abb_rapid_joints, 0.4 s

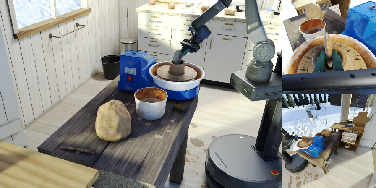R joints 37 32 102 87 51 54, 527 -139 228, 80 37 -47, 42 -91 0, 14. Torso joints 475. Base. Camera 1151 1326 801, -23 -85 -47, -97 25 1
MoveAbsJ [36.9,31.8,102.5,86.7,50.8,54.1], vmax, fine, tool0;
g_MoveTo 13.5;
Set_torso [475.1];
Set_base [0.0,0.0,0.0];

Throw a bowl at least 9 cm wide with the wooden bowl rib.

MoveAbsJ [37.1,33.0,102.7,87.8,50.9,52.1], vmax, fine, tool0;
g_MoveTo 0.0;
